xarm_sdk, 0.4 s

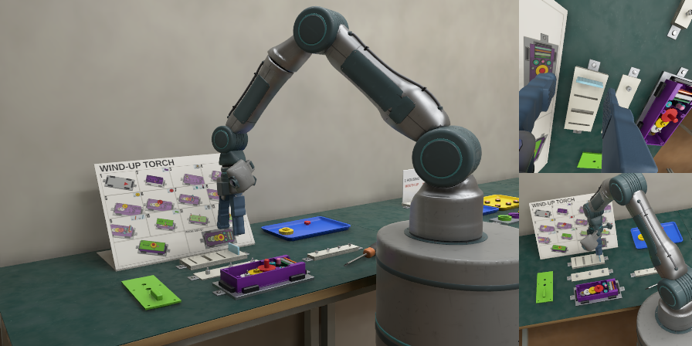R 538 184 881, -13 3 -99, -98 14 13, 73. Base. Camera -553 1026 1245, 76 -64 -15, -65 -76 -2
arm.set_servo_cartesian([538.4, 184.2, 881.2, 172.4, 0.5, -97.9])
arm.set_gripper_position(694)
base.move(0.0, 0.0, 0.0)

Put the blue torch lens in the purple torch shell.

arm.set_servo_cartesian([537.3, 183.5, 847.9, 172.5, 0.2, -97.7])
arm.set_gripper_position(617)
base.move(0.1, -0.1, 0.0)
